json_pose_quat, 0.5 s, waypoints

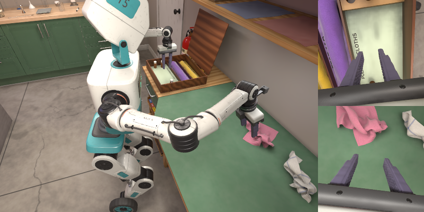R 637 -218 159, 35 11 -93, 28 -96 -1, 63. L 312 481 93, 0 -1 -100, -96 -29 0, 37. Base. Camera 215 -790 812, 2 75 -66, 100 -4 -1
{"right": {"position": [0.637, -0.218, 0.159], "rotation": [0.029, -0.972, -0.139, -0.186], "gripper": 0.063}, "left": {"position": [0.312, 0.481, 0.093], "rotation": [0.003, 0.802, -0.597, 0.002], "gripper": 0.037}, "base": [0.000, 0.000, 0.000]}

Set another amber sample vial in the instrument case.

{"right": {"position": [0.638, -0.218, 0.159]}, "left": {"position": [0.283, 0.628, 0.083], "rotation": [0.001, 0.802, -0.597, 0.000]}}
